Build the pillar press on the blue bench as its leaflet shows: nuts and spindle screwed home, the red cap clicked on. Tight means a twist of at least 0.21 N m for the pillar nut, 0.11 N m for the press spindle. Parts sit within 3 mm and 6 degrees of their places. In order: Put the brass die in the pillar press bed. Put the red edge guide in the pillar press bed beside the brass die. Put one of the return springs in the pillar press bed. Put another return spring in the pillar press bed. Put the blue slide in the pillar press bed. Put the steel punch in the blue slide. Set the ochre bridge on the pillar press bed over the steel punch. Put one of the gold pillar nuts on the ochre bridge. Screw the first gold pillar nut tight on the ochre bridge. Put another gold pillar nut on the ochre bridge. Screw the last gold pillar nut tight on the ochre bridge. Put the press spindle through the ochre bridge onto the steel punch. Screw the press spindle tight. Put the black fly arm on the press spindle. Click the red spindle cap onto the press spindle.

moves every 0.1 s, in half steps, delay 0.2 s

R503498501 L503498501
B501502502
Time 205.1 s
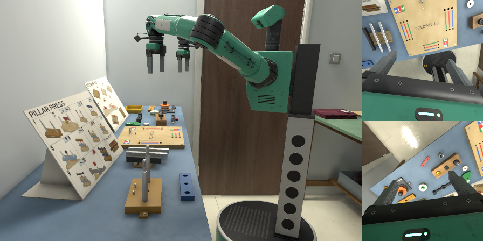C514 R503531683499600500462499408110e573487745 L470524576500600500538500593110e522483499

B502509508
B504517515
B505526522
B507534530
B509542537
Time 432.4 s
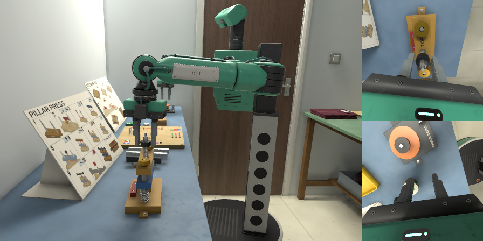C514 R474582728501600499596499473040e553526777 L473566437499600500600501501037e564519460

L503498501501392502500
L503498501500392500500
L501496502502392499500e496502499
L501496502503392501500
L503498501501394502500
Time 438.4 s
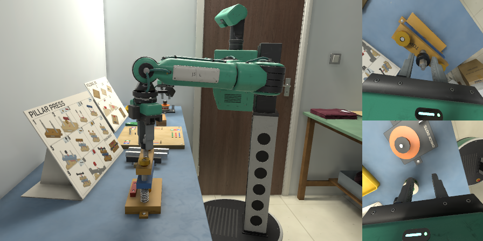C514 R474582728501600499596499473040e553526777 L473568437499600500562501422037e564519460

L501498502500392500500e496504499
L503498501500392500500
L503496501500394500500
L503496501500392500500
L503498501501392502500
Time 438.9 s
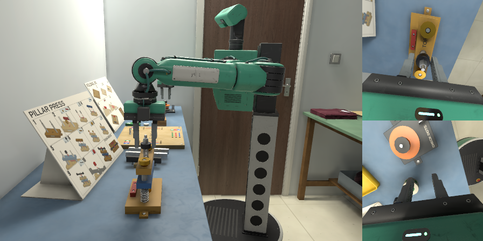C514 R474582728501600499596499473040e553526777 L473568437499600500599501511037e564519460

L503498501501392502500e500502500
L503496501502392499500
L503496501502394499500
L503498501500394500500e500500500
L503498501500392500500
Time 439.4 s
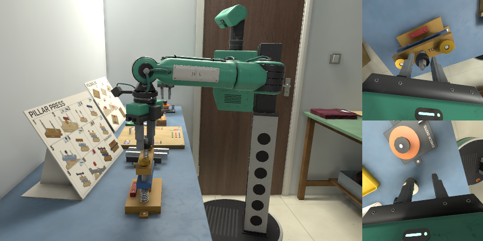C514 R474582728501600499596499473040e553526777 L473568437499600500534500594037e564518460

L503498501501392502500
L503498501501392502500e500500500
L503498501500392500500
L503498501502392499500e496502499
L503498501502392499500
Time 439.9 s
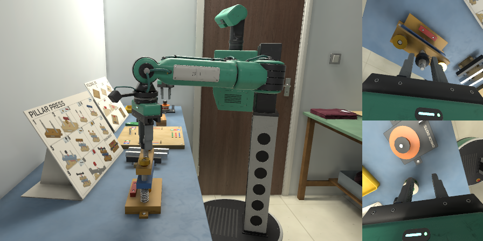C514 R474582728501600499596499473040e553526777 L473568437499600500446499584037e564518460

L503496501500392500500
L503496501500392500500e500502500
L503498501501392502500
L503498501501394502500
L503498501500400500500e500502500
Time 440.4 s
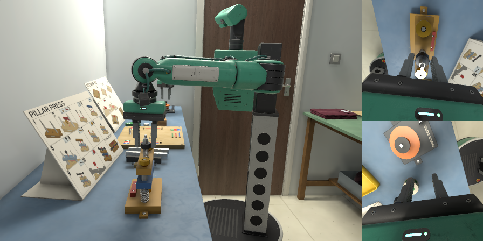C514 R474582728501600499596499473040e553526777 L473568437499600500401499488037e564518460

L503496501500438500500
L503498501500478500500
L503498501
L503496501500500500463
hold
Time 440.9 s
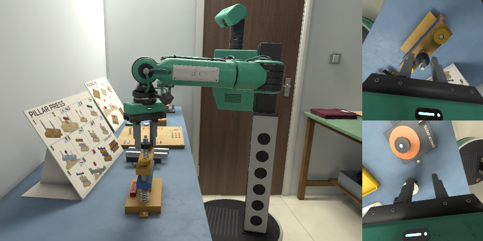C514 R474582728501600499596499473040e553526777 L473568437499600500418500443037e564518460

hold
hold
L501498502501508502500
L501498502501546502500
L503498501498586501500
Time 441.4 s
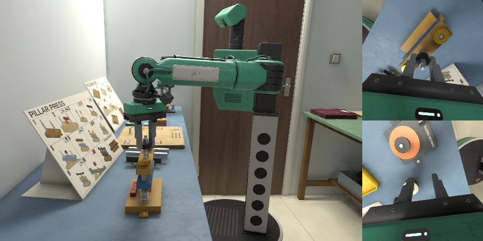C514 R474582728501600499596499473040e553526777 L473568437499600500416500445029e564518460

L503498501498604501500
L501498502498606501500e500506500
L501498502498608501500
L501498502500608500500
L501498502500608500500e500506500
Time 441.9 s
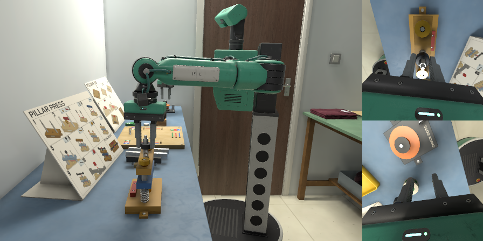C514 R474582728501600499596499473040e553526777 L473568437499600500406499533029e564518460

L501498502500608500500
L501498502500608500500
L501498502498608501500
L501498502498608501500e500502500
L501498502498608501500
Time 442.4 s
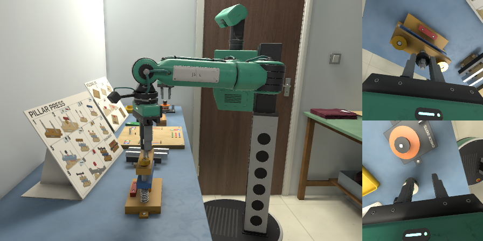C514 R474582728501600499596499473040e553526777 L473568436499600500478500598029e564518460

L501498502498608501500
L501498502498608501500e500502500
L499498503498608501500
L499498504499608503500e500504500
L501498504499608503500
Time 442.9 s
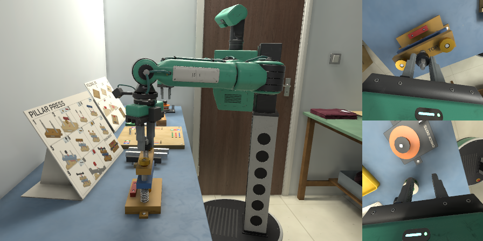C514 R474582728501600499596499473040e553526777 L473569436500600500572500570029e564518460

L501498504499608503500
L501498504499608503500e502508499
L501498504500608500500
L501498504500608500500
L501498504501608502500
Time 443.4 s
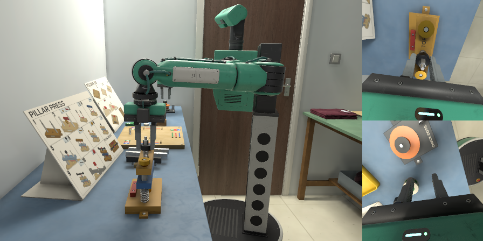C514 R474582728501600499596499473040e553526777 L473569436499600500599501486029e564519460

L501498504500608500500e500506500
L501498504500600500500
L501498504500564500500
hold
hold
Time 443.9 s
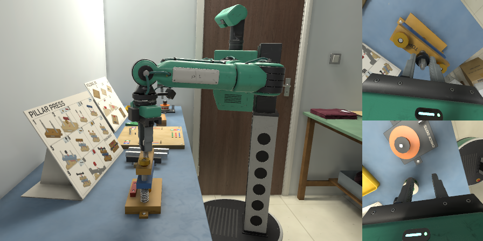C514 R474582728501600499596499473040e553526777 L473569436499600500544500410029e564519460

hold
L503498503500500500510
L503498503500500500508
hold
hold
L503498501501474502500
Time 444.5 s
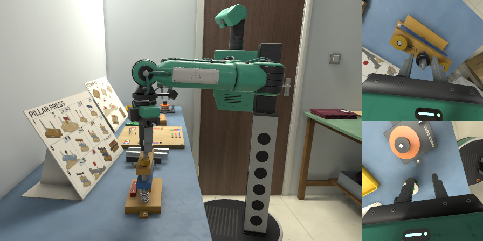C514 R474582728501600499596499473040e553526777 L473569437499600500542500409037e564519460

L503498501501432502500
L503496501500402500500e500502500
L503496501500394500500
L501498502500392500500
L503498501500392500500
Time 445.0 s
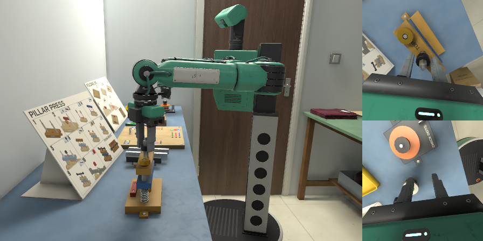C514 R474582728501600499596499473040e553526777 L473569437499600500583501444037e564519460

L503498501500392500500e496502499
L503496501501392502500
L503496501501392502500
L503498501502392499500e496500499
L501498502502394499500
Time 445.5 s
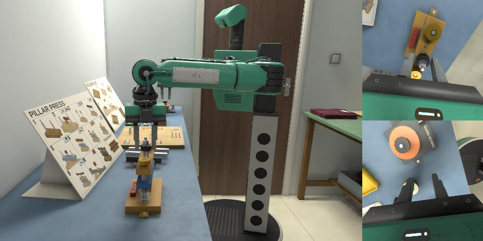C514 R474582728501600499596499473040e553526777 L473569437499600500591501541037e564518460

L501498502500394500500
L504498501500392500500e500502500
L504496501501392502500
L503496501501392502500
L501498502500392500500e496500499
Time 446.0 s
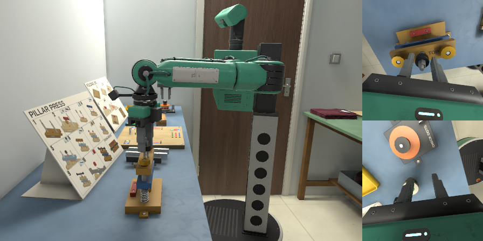C514 R474582728501600499596499473040e553526777 L473569437499600500514500599037e564519460

L501498502502392499500
L503498501503392501500
L504498501500392500500
L503496501500392500500e496502499
L501496502500394500500
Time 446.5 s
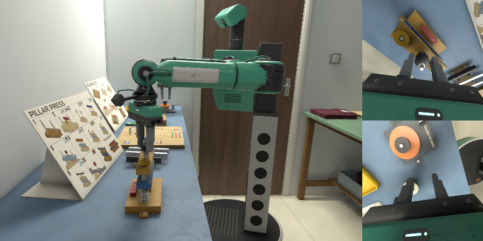C514 R474582728501600499596499473040e553526777 L473570437499600500423499564037e564517460

L503498501501394502500
L503498501501392502500e500498500
L504496501500392500500
L503496501500416500500
L503498501500460500500
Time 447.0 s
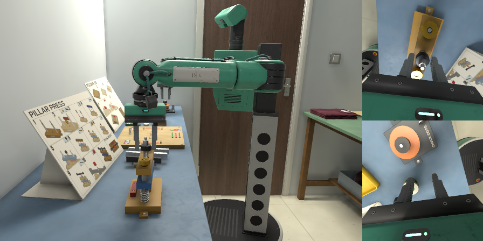C514 R474582728501600499596499473040e553526777 L473569437499600500405499469037e564517460

L503498501500490500500
hold
L503498501500500500463
hold
hold
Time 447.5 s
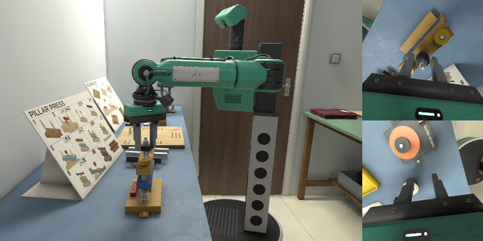C514 R474582728501600499596499473040e553526777 L473569437499600500418499443037e564517460

hold
L503498501500526500500e500508500
L503498501500568500500
L503498501500598500500
L503498501500606500500
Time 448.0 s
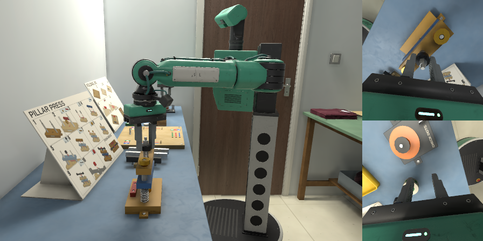C514 R474582728501600499596499473040e553526777 L473569437499600500410499456029e564518460

L501498502500606500500e500506500
L501498502498608501500
L500498500498608501500
L500498500500608500500e500504500
L501498502500608500500
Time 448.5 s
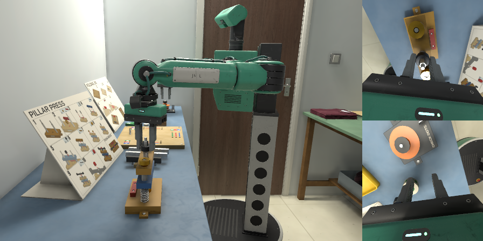C514 R474582728501600499596499473040e553526777 L473570437499600500414499551029e564518460

L501498502498608501500
L501498502498608501500e500504500
L499498503498608501500
L499498503498608501500
L499498503498608501500
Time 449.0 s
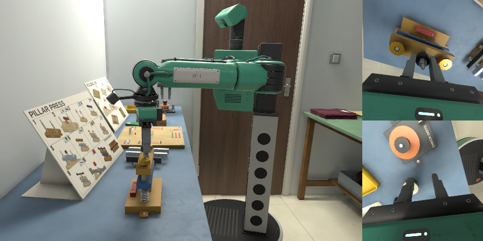C514 R474582728501600499596499473040e553526777 L474570436499600500488500599029e564518460

L499498503498608501500e500504500
L499498504498608501500
L499496504499608503500
L499496504499608503500e500502500
L499496504499608503500
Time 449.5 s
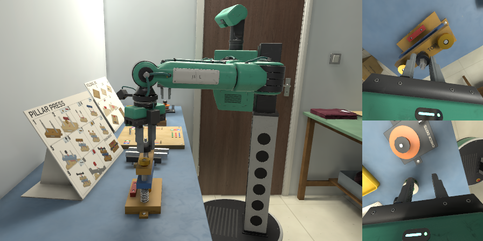C514 R474582728501600499596499473040e553526777 L473570436500600500584500554029e564518460

L499496504501608502500
L501496504501608502500e497506499
L501496504501610502500
L501496504501610502500
L501498504498610501500
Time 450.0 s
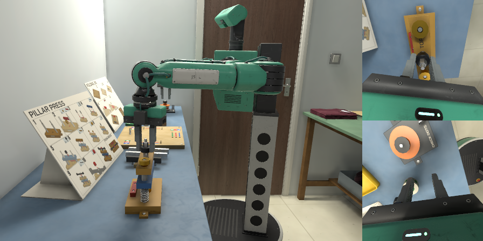C514 R474582728501600499596499473040e553526777 L473571436499600500591501458030e564519460

L501498502498586501500e500504500
L501498502500544500500
hold
L501498502501504502500
hold
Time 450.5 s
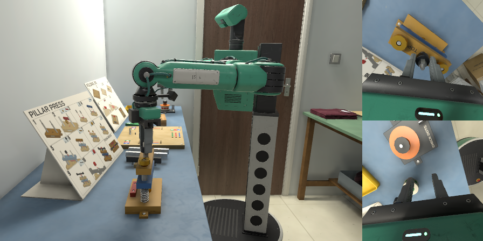C514 R474582728501600499596499473040e553526777 L473570436500600500544500410029e564519460

hold
L501498502500502500510
hold
hold
hold
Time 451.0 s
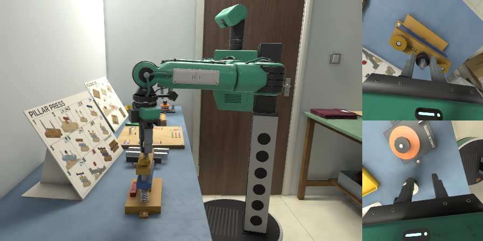C514 R474582728501600499596499473040e553526777 L473571437499600500543500410039e564519460

hold
hold
hold
L503488501
L503474501
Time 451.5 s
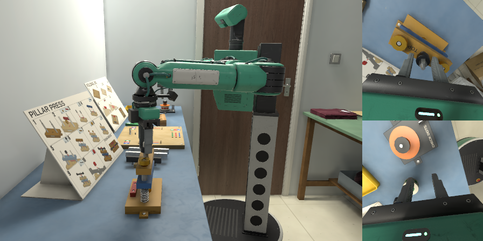C514 R474582728501600499596499473040e553526777 L473571437499600500543500410039e564519460

L503458501
L501448504
L501454510
L501466523500498500500
L497474545500494500500
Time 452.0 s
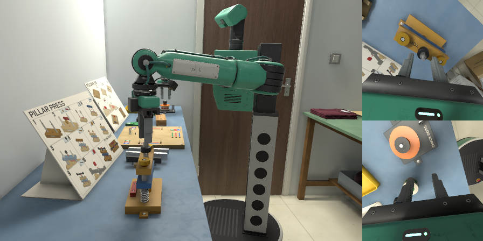C514 R474582728501600499596499473040e553526777 L473561437499600500543500410039e563519459

L495478569500492500504e496504499
L491480591500490500500e491510499
L489480604500488500500
L487484611502488499500
L488486613502488499500
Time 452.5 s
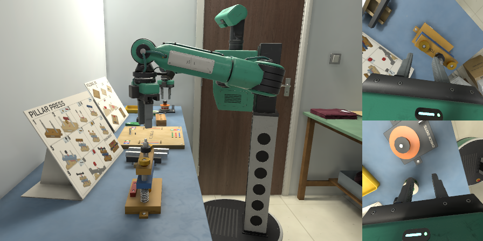C514 R474582728501600499596499473040e553526777 L470555457499600499550500413043e562519459

L488488615500486500500
L486490616500486500500
L486490614503486501500e445508499
L486492614503484501500
L485494612502484499500
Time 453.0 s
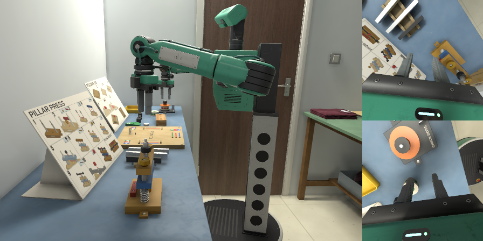C514 R474582728501600499596499473040e553526777 L466552488499600499561500420043e553520459

L484496614502484499500
L484494614502484499500
L483496612500484500500
L483498612500484500500
L483500612502484499500
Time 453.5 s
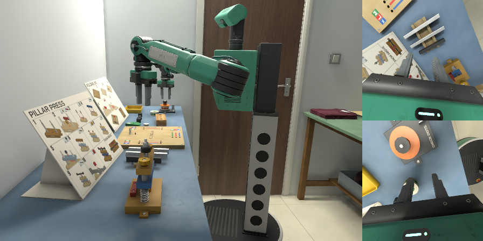C514 R474582728501600499596499473040e553526777 L461551518499600499572500431043e531520461

L481502611502482499500
L481504611503482501500
Re498500501 L481508611501484502500e395502552
L481510611500484500500
L480512609502482499500
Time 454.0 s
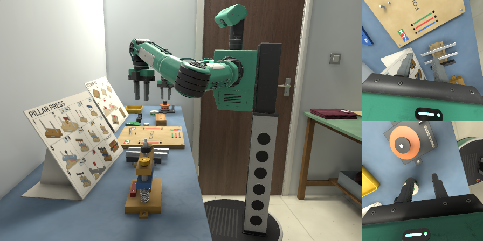C514 R474582728501600499596499473040e553526777 L456553549499600500582500443043e503522472

L480516609502482499500
L482518609501482502500
L482520609501482502500
L482522609502482499500e425506587
L484524608502484499500e432506589
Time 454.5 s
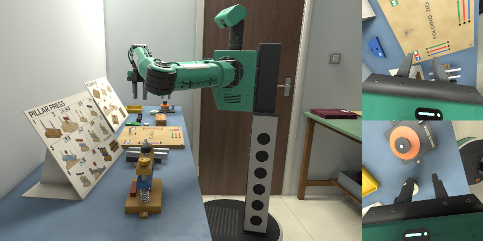C514 R474582728501600499596499473040e553526777 L450557579499600499591500458043e477524493

L484526608501484502500e437510593
L484526608501484502500e443510598
L483526606501484502500
L485528605503484501500
L485530605503484501500
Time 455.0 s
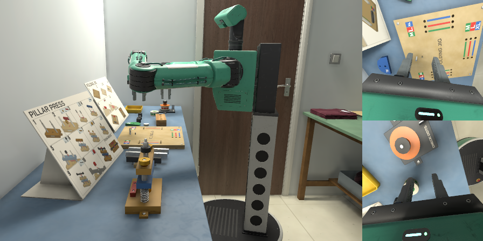C514 R474582728501600499596499473040e554526777 L445564606500600499596500471043e463525513

L485530605502484499500
L485530605500484500500
L487532605501484502500
L487532605503486501500e490510600
L485532604503486501500
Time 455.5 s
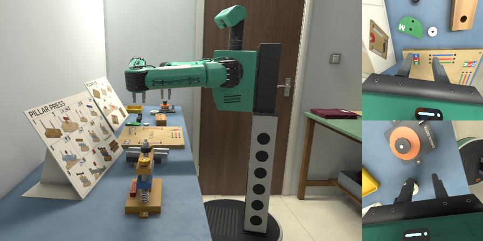C514 R474582728501600499596499473040e554526777 L440573638500600499599500488043e453530547

L485534604501486502500
L486536603501486502500
L486534601503488501500
L487536597503488501500
L487534584503490501500
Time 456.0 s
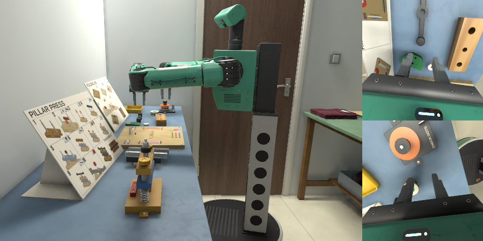C514 R474582728501600499596499473040e554526777 L436583667500600500600500501043e454534576

L490528568503492501500
L492520542e517502553
L496514520501498502500
L495506506
hold
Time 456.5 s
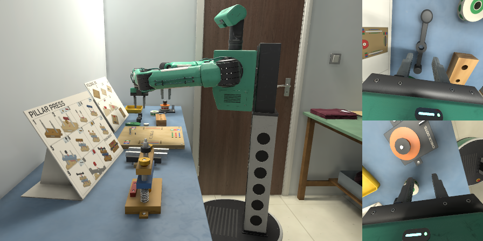C514 R474582728501600499596499473040e553526777 L434590684500600500600500507043e459536593

hold
hold
L501498497
hold
L502498493
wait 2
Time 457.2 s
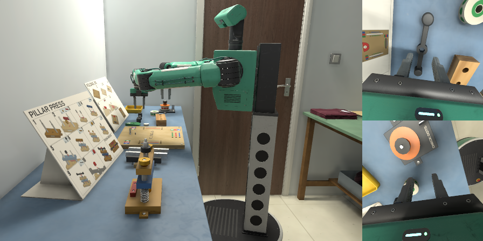C514 R474582728501600499596499473040e554526777 L434591684500600500600500507043e459536593

hold
L501508497
L501522496500498500500
L501538496
L501550496
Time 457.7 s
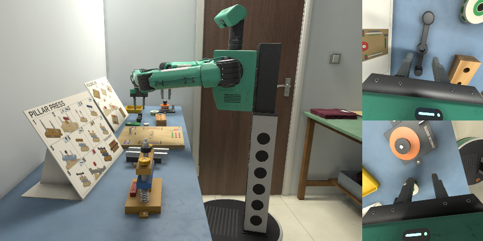C514 R474582728501600499596499473040e554526777 L434593683500600500600500508043e459537593

L501552497
L503548497
L503536497
L501524497
hold
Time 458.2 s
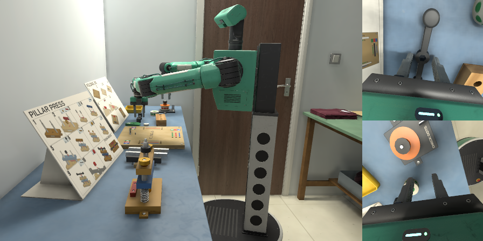C514 R474582728501600499596499473040e554526777 L434605683500600500600500508043e461544594

hold
L503498497500500500460
L503498497500500500460
L501498497500500500460
hold
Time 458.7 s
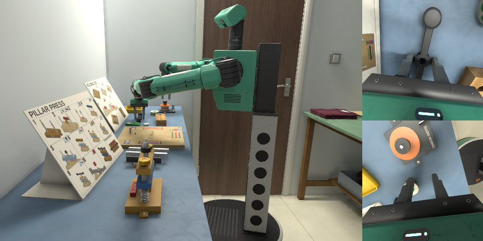C514 R474582728501600499596499473040e554526777 L434608683500600500600500508032e461545594

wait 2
L502488499
L501474497
L501452489e491472492
L497434478
L492424454
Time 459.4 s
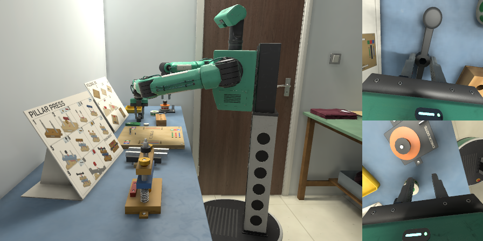C514 R474582728501600499596499473040e554526777 L434605683500600500600500508032e460543593

L488428435
L485440412
L483452400e479480408
L483462394e484486404
L483468392e490486402
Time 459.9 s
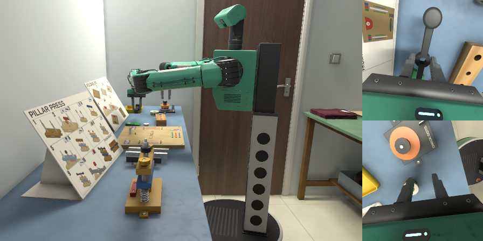C514 R474582728501600499596499473040e554526777 L430588667499600500600501508032e454535574

L484474390e496488401
L486478389
L488482388
L488486388499502498500
L490488388
